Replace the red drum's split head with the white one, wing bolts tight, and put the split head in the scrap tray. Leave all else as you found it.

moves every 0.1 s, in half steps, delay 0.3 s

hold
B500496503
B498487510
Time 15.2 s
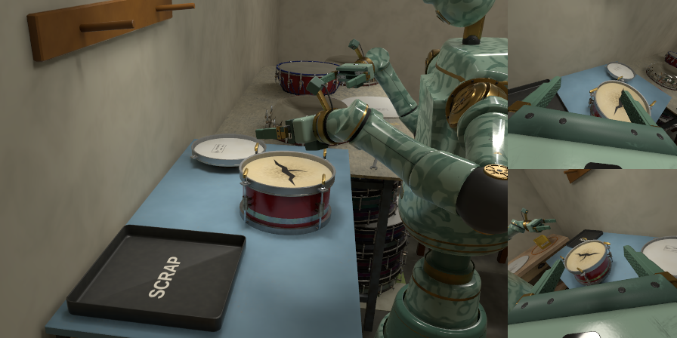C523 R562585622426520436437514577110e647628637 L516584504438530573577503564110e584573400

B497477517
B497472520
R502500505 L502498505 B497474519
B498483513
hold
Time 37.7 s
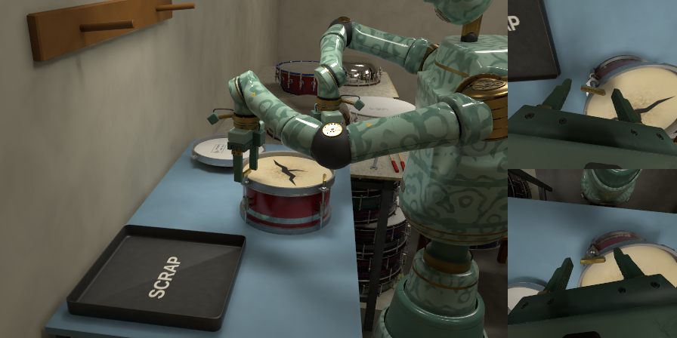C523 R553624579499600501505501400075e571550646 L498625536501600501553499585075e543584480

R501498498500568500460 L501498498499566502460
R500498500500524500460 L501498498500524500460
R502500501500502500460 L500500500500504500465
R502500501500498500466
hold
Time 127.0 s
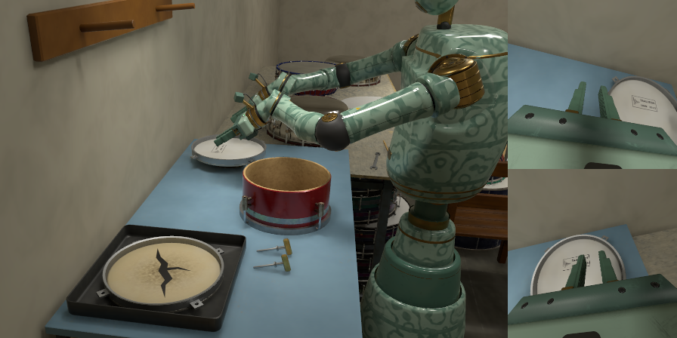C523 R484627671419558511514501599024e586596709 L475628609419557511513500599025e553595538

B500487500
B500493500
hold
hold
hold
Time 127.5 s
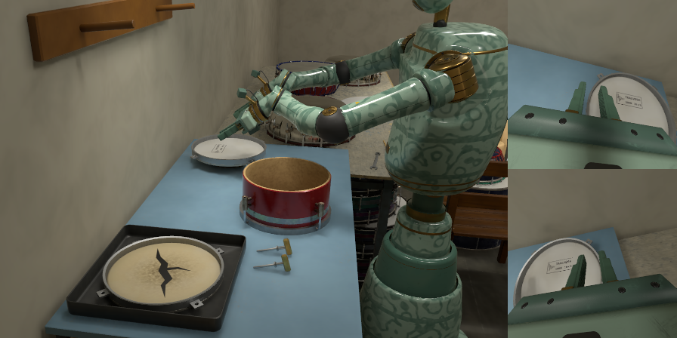C523 R485627683419558511514501599024e587596721 L476628621419557511513500599025e554595550

hold
R498514504 L501514503
R496532505 L500534500
R495550506 L497554501
R493560510502500501500 L497564503
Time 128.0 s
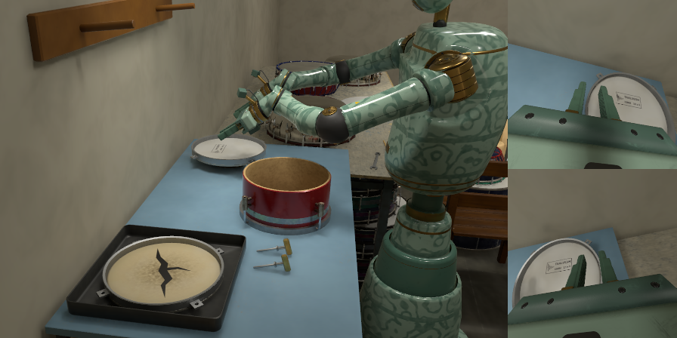C523 R485627683419558511514501599024e587596721 L476628620419557511513499599025e554595550

R493560510 L497564503
R494554504 L497554501
R496538500 L497540501
R497526501 L498526499
R500512500 L500512500
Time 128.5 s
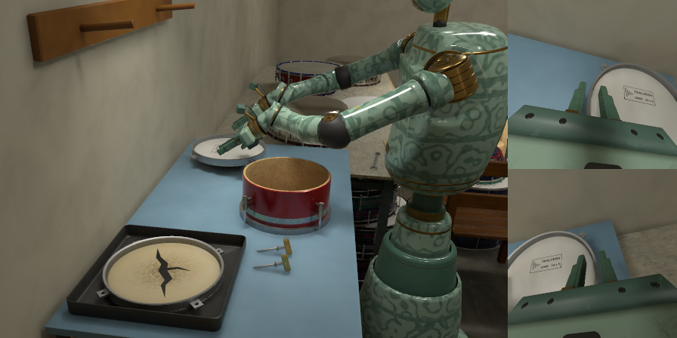C523 R483642685419558511514500599024e588602717 L475644621419558511513500599025e557601554

hold
hold
R500498500500500500476 L503498499500502500475
hold
L500498500
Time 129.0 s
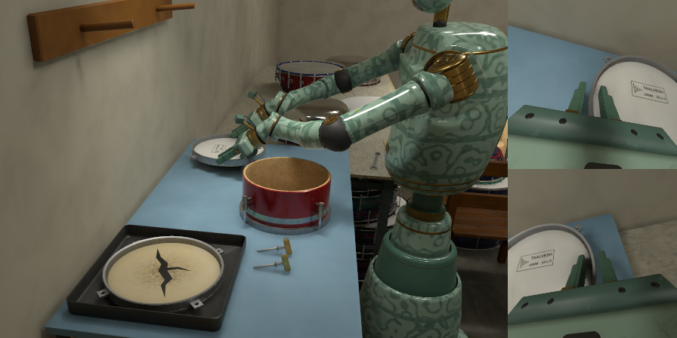C523 R482647685419558511513500599024e588603716 L475649621419557511513500599025e558602555

hold
hold
hold
R500486500 L502486501
R502472501 L503472499500500500500
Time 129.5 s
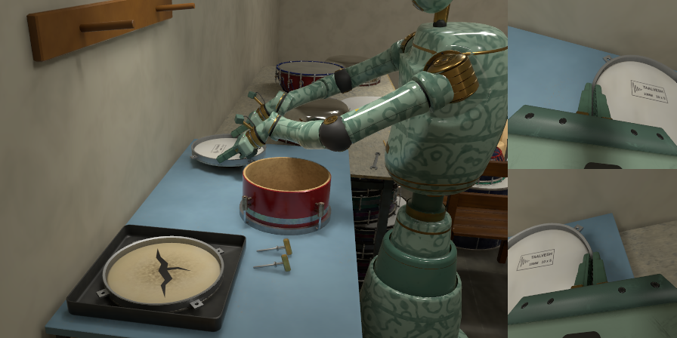C523 R482647685419558510512500599005e588603716 L475649621419557511514500599005e558602555

R505454498 L508454497
R516440494 L519440493
R534428485 L536428484
R551420475 L554422474
R562418471499502502500 L564420470
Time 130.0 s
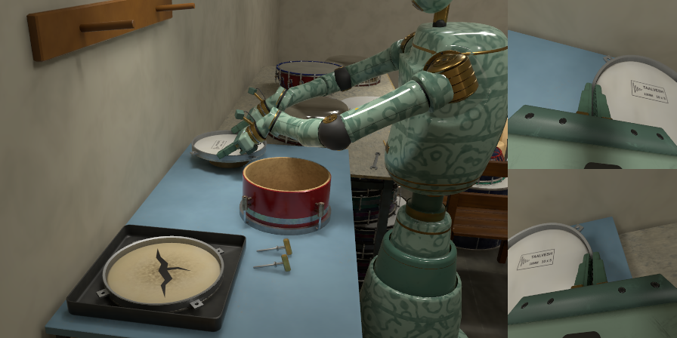C523 R483642685419558510512500599005e588601718 L475644621419558511513500599005e557601553

R567424469 L568426468500500500500
R573444466 L576446465
R580466460500502500500 L583468459
R588486457 L591488456
R591496456 L594500453
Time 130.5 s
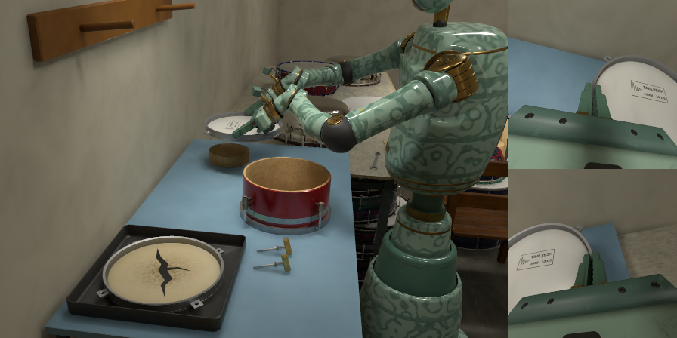C523 R497622678419557510512500599005e591597725 L489624614419557511513500599005e557598540

R594502455 L596506454e530516450
R590504458 L593506457
R571502467 L574506464
R549500476 L551504475
R523502489 L526502488
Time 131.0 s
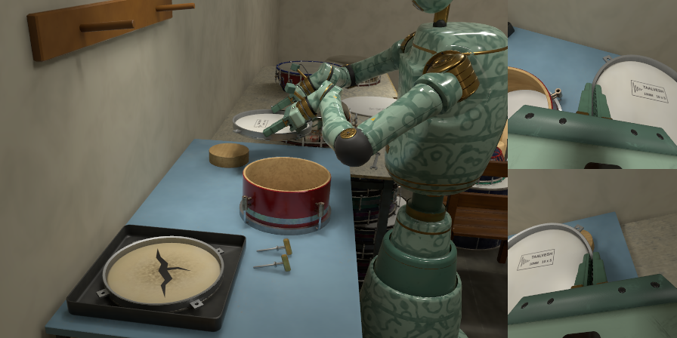C523 R521619666419557510512500599005e595602726 L514620603419557511513500599005e564602525

R505500498 L511500496
L503500499500500500500
L502500501
hold
hold
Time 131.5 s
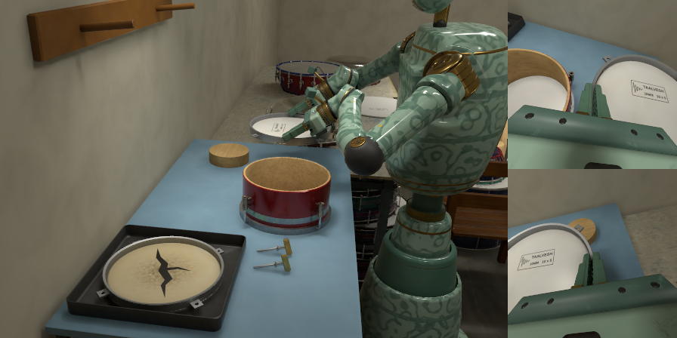C523 R532620660419558509512500599005e596607722 L525621597419557511513500599005e568604520

B500504500
B499512500
B499520500
B499528500
B499536500
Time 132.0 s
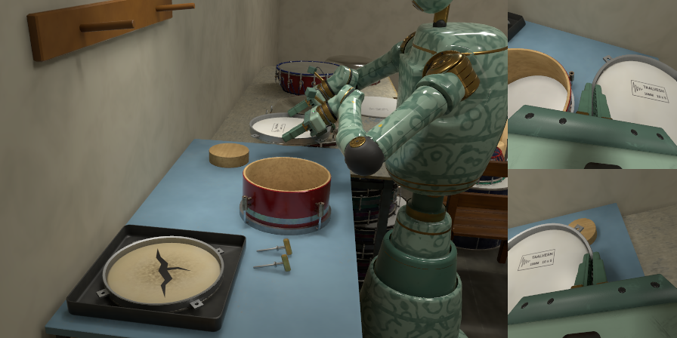C523 R532620660419558509512500599005e596607722 L525621596419557511513500599005e568604519

B498542500
B498547500
B498551500
B497553500
R500500500 L503498499 B497554500
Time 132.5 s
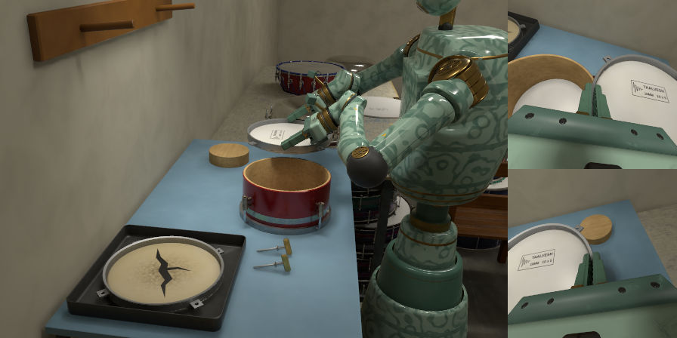C523 R530620638419558509512500599005e594607700 L523621575419557511513500599005e566604498

B498553500
B498551500
B498548500
B498543500
B498537501
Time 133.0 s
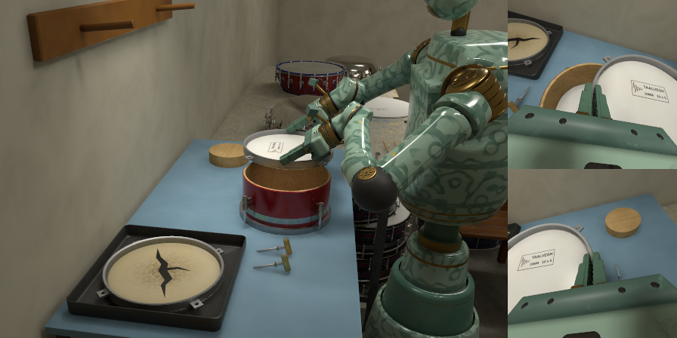C523 R528620612419558510512500599005e592607677 L521621548419557511513500599005e564604474

B499530501
B499522500
B499513500
R502498505499502502500
hold
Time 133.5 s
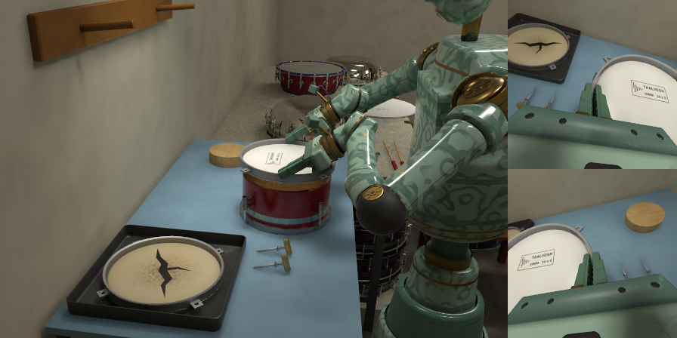C523 R526620591419558510512500599005e590607655 L519621528419557511513500599005e563604453

hold
hold
hold
hold
hold
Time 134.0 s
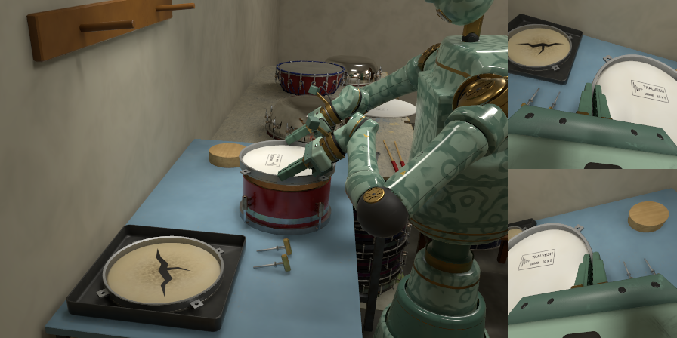C523 R526620590419558509511500599005e590607652 L519621526419557511513500599005e562604449

R502500501500500500500 L502500501
R501502498
R501504498 L503504499
R502506501 L502506501
R502508501 L502508501
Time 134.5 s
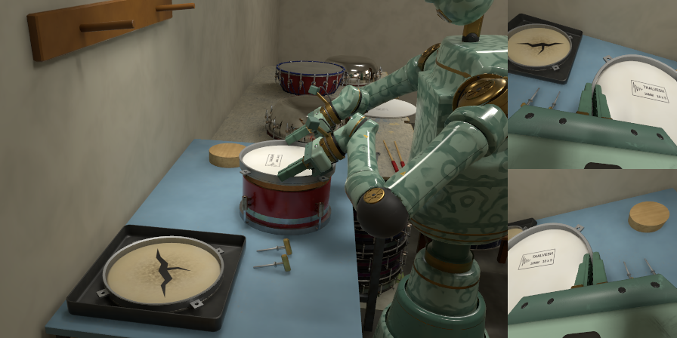C523 R526620589419558508510500599005e590607652 L519621526419557511513500599005e562604449

R502510501 L502510501
R500510500 L503510499
R501508498 L503508499
R502508501 L502508501
R502510501 L502508501
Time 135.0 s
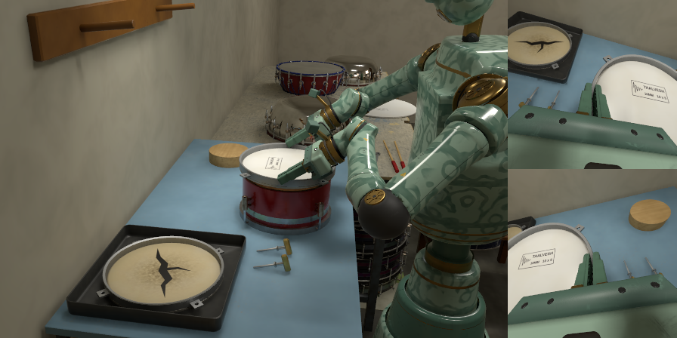C523 R526622590419558508510500599005e591607653 L519624526419557511513500599005e563605449

R500510500 L502508501
R500508500 L503510499
R501508498 L503510499
R503510499 L503508499
R502510501 L502508501
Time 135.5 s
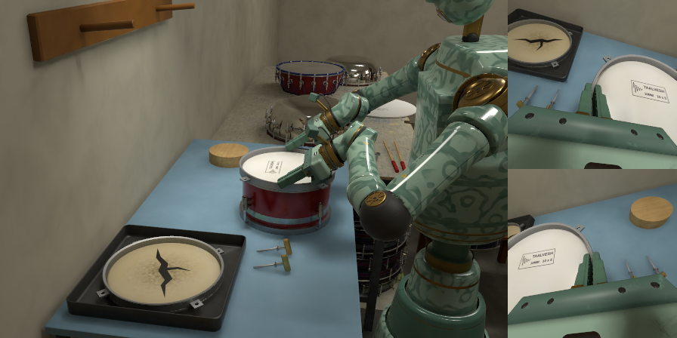C523 R526625590419558508510500599005e592608653 L519627526419557511513500599005e564606449

R500510500 L502508501
R500510500 L502508501
R500510500 L502510501
R500510500 L502514501
R500500500 L500500500
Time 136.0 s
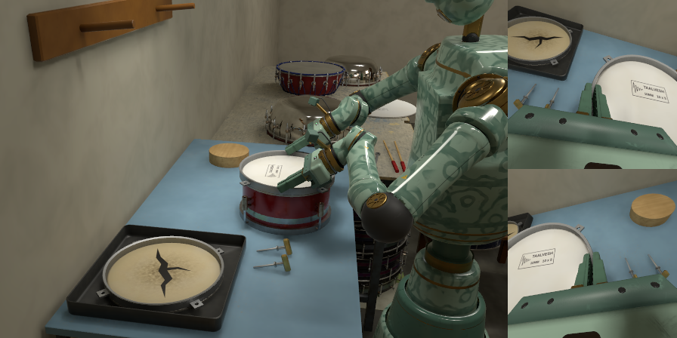C523 R526628589419558508510500599005e592609653 L519629526419557511513500599005e564606448

hold
hold
L503500499
hold
hold
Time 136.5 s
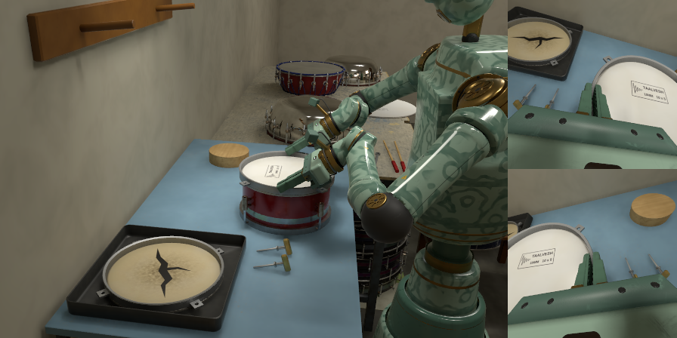C523 R526628589418557509510500599005e593609653 L519629526418557511513500599005e565606448

R498500499 L503500499
L504500500
hold
R500500500500502500517 L502500501500500500517
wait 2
R500498500
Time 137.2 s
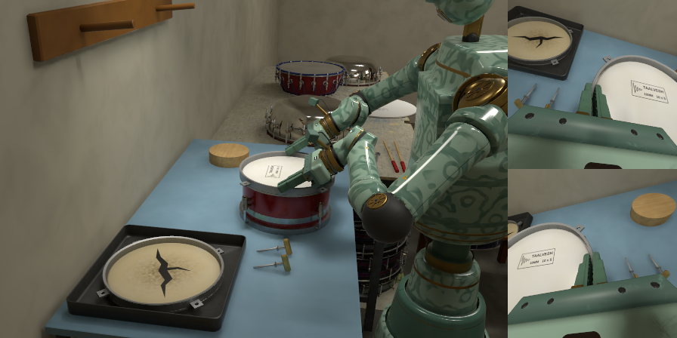C523 R526628589419558508510500599019e593609653 L519629526419557510513500599019e565606448

R500496500 L501496498
R500486500 L501486498
R503476503500500500505 L499476497500500500504
R503470521 L498470481
R507472543500500500509 L493470459500500500513
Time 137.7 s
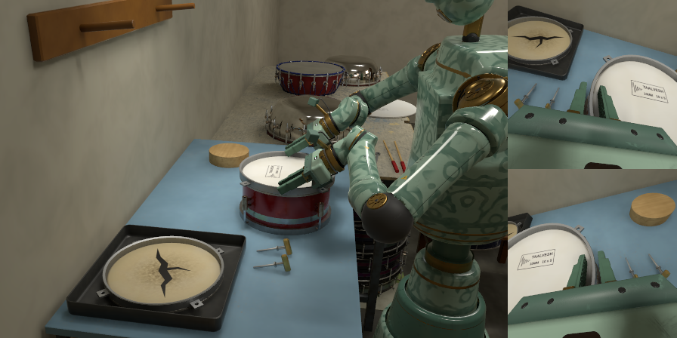C523 R526628589419558509511500599022e592609653 L519629526419557510513500599022e565606448

R510490569 L488486431
R516510589500500504504 L488508411501500503518
R526532578500502513500 L501530417501500512500
R537548554503504521500 L518546433503500521500
R543560526504504529500 L535560459504500529500
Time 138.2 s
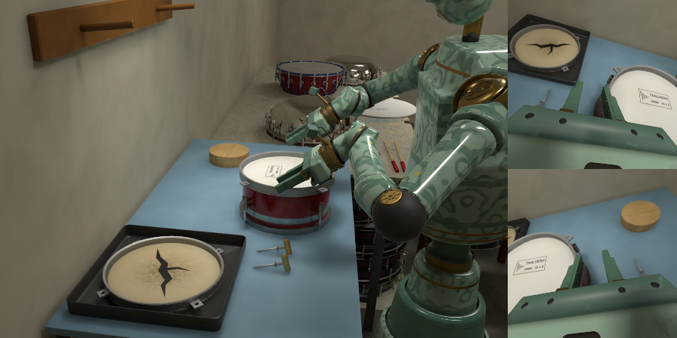C523 R528623601418557509511500599040e597603661 L517624514419557510513500599040e567600439

R544566505503504532500 L544568481505502533500
R537566495503504528500 L538566493504502529500
R529558496503502521500 L529558498503500521500
R517542497502502514500 L518542499502500514500
R510526498500502509500 L512526499500500509500
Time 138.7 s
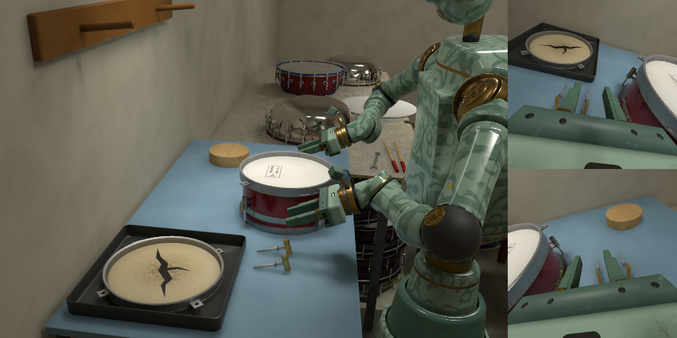C523 R538638611408537512514500599040e617604670 L524639502408537513514500599040e584600425

R505512498500500504500 L505514498
L502504501
hold
hold
hold
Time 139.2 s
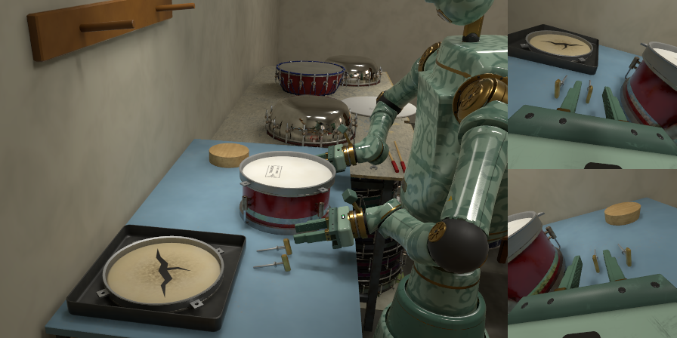C523 R541646610405528513514501599040e621611666 L528647502405528513514500599040e589607427

hold
R495514502502500501500 L493514501e490502507
R488530503 L486528502499498502500
R480538504 L479536502
R479536503 L477536502
R483528503e485502493 L481528502
R488516501 L488518501
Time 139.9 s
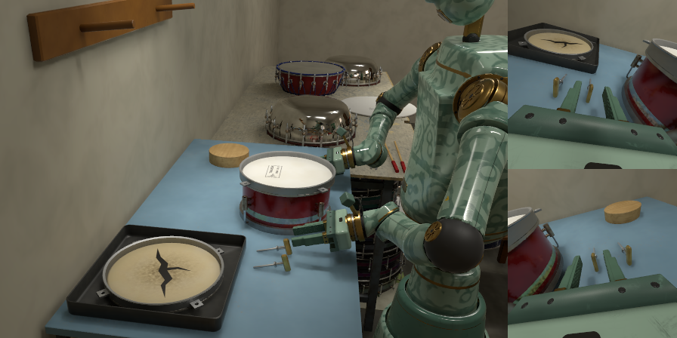C523 R540650610405527514514500599040e620612666 L526650502405528513513500599040e587608428

R493508501
L500500500
L500498500
R502498501500500500460 L500500500500500500460
L500500500
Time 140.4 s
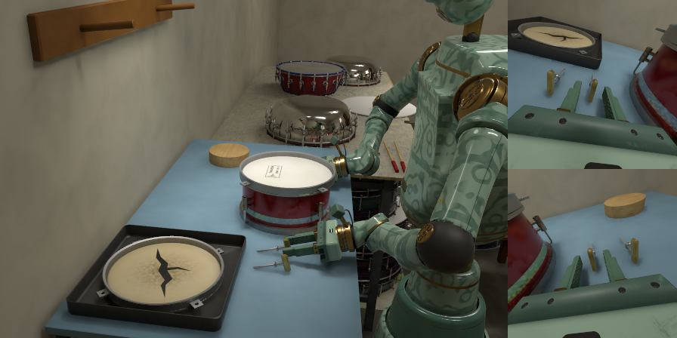C523 R535656611405527514514500599040e617613663 L522657502405527512513500599040e586610431

hold
hold
hold
hold
hold
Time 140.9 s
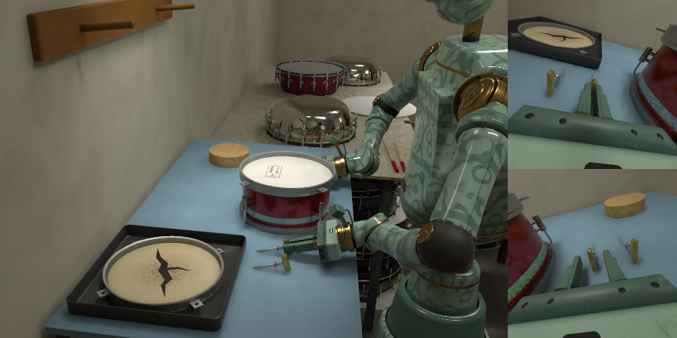C523 R536656611405527514514500599040e617613664 L522657502405527512513500599007e586610431

hold
R500498500 L500498500
R500490500 L500488500
R500478500 L500476500
R500462500 L500464500
R500454500 L503454499
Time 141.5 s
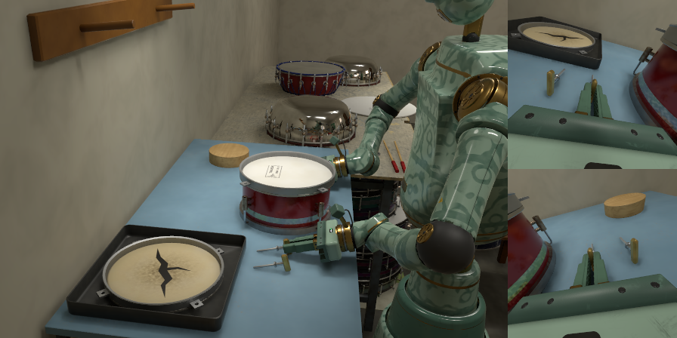C523 R536656611405527514514500599007e617613664 L522657502405527512513500599007e586610431

R501460498 L502460501
R500470500 L500470500
R500484500 L500484500
hold
hold
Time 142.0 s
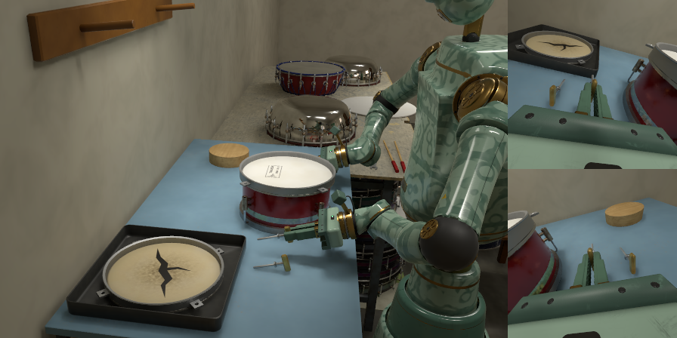C523 R536647611405528514514500599007e618610666 L522648502405528512513500599007e586607428

hold
hold
R500496500500498491500 L498496499499500493500
R497490501498498481500 L496492500499500484500
R495484502495500467500 L493484501496500470500
R494478504494500455500 L493478501495500458500
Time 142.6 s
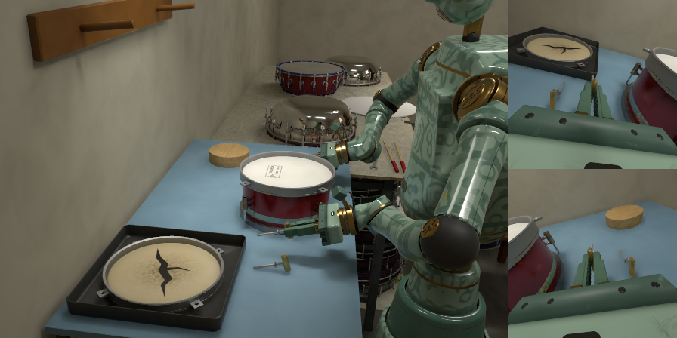C523 R536645611405528514514500599007e618610666 L522646502405528512513500599007e586606428

R494474504495500449500 L495476502494502451500e464454497
R497472503494500446500e453456507 L496474500493502448500
R496470500492500446500 L497472501491500447500
R493466501489504447500 L499470502493498448500
R483456499485516451500 L503462503499490451500
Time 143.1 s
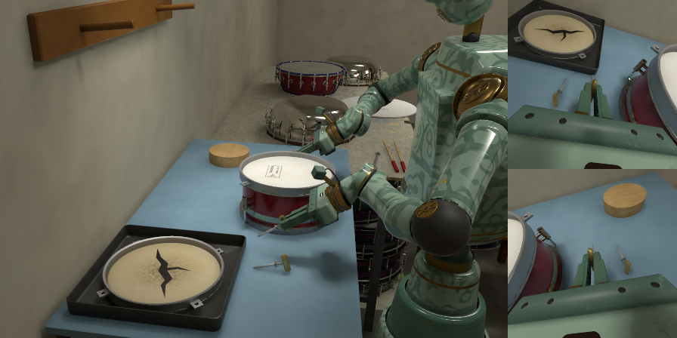C523 R534640612422561512514499599007e612603669 L520641502420559511513500599007e580599426

R470444497482530458500 L508448506502482453500
R459432494479542464500 L513436510506472459500
R451424493479554468500 L518428513509462462500
R448420489479558470500 L520424514511456463500
R449424485478558472500 L522422515510454465500
